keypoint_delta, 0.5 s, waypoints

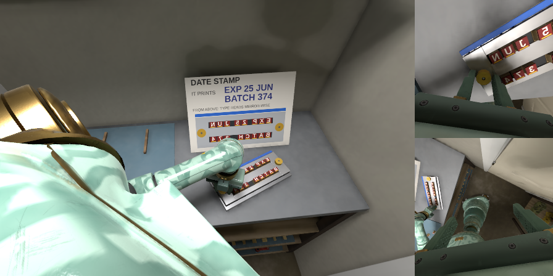R 456 132 26, 2 100 2, 69 0 -73, 110. L 54 654 307, -1 100 0, 97 1 -25, 33. Base. Head 46 51. Camera 700, 0 77 63, 100 0 0

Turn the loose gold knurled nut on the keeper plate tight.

R501500501497500497498500499 L498443498517501495484500503 B500500500
